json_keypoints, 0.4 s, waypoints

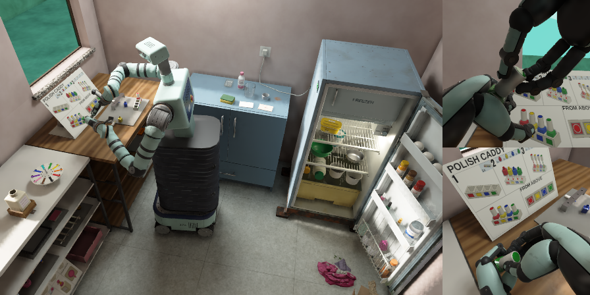R 505 49 986, 50 53 -68, 34 -84 -41, 9, tips 13 30 103, 20 51 104, 4 52 104. L 545 27 932, 39 -81 -45, -85 -13 -51, 2, tips 12 -15 104, 17 -30 60, 5 -29 58. Base. Camera -283 1532 2125, 2 -74 -67, -100 -5 3
{"right": {"points": [445.0, -15.5, 1067.8, 499.7, 60.9, 991.8, 509.7, 36.5, 979.9], "thumb": [13.1, 30.0, 103.2], "index": [20.5, 51.5, 104.5], "middle": [3.9, 51.6, 104.3]}, "left": {"points": [498.1, 124.1, 986.1, 535.3, 26.0, 926.7, 554.4, 28.9, 938.1], "thumb": [12.5, -14.6, 104.2], "index": [16.9, -30.2, 60.0], "middle": [5.2, -29.0, 58.4]}, "base": [0.0, 0.0, 0.000]}

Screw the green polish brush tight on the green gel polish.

{"right": {"points": [444.9, -15.4, 1067.9, 505.4, 56.0, 992.1, 504.1, 40.7, 979.3], "thumb": [16.0, 56.4, 89.5], "index": [18.0, 37.8, 99.4], "middle": [4.7, 37.3, 97.4]}, "left": {"points": [498.2, 124.5, 985.7, 534.8, 26.1, 926.3, 555.3, 29.4, 938.4], "thumb": [12.5, -15.2, 104.5], "index": [17.0, -30.9, 58.2], "middle": [5.4, -31.6, 54.5]}, "base": [0.0, 0.0, -0.001]}
